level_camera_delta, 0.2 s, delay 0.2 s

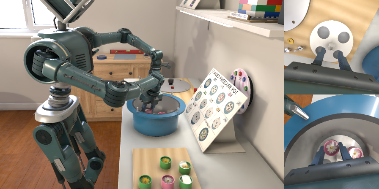R 36 570 1130, -18 94 28, 85 1 52, 45. L 90 542 1396, 0 100 1, 8 1 -100, 42. Base. Camera 635, 1 39 92, 100 -1 0

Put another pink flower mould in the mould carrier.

R500503500500500499497 L500500500 B500500500
